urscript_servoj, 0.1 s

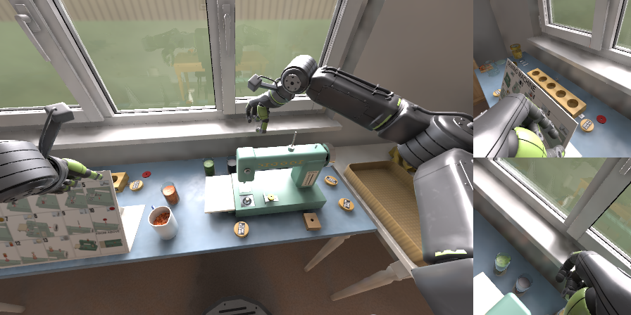R joints 96 39 -80 90 80 -68 39, 578 -120 332, -4 16 -99, 96 29 0, 30, tips 16 16 107, 16 78 108, 6 44 75, -10 40 66, -21 39 59. L joints 81 73 -63 140 54 -109 134, 420 322 322, 48 -17 -86, -34 -94 0, 2, tips 15 -34 124, 16 -60 125, 7 -43 74, -10 -40 66, -21 -39 59. Torso joints 421. Base. Camera 106 -9 637, 73 -8 -68, -11 -99 0
servoj([1.6801, 0.6877, -1.3982, 1.5675, 1.4024, -1.1917, 0.6730]) # right
rq_move(175) # right
set_thumb([0.016, 0.016, 0.107]) # right
set_index([0.016, 0.078, 0.108]) # right
set_middle([0.006, 0.044, 0.075]) # right
set_ring([-0.010, 0.040, 0.066]) # right
set_little([-0.021, 0.039, 0.059]) # right
servoj([1.4069, 1.2693, -1.1020, 2.4380, 0.9359, -1.9074, 2.3337]) # left
rq_move(249) # left
set_thumb([0.015, -0.034, 0.124]) # left
set_index([0.016, -0.060, 0.125]) # left
set_middle([0.007, -0.043, 0.074]) # left
set_ring([-0.010, -0.040, 0.066]) # left
set_little([-0.021, -0.039, 0.059]) # left
set_torso([0.421])
set_base([0.000, 0.000, 0.0000])

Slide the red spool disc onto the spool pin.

rq_move(176) # right
set_little([-0.021, 0.039, 0.060]) # right
servoj([1.4067, 1.2704, -1.1019, 2.4379, 0.9361, -1.9059, 2.3332]) # left
set_thumb([0.016, -0.034, 0.124]) # left
set_index([0.016, -0.061, 0.125]) # left
set_middle([0.007, -0.043, 0.073]) # left
set_base([0.009, 0.053, 0.0007])
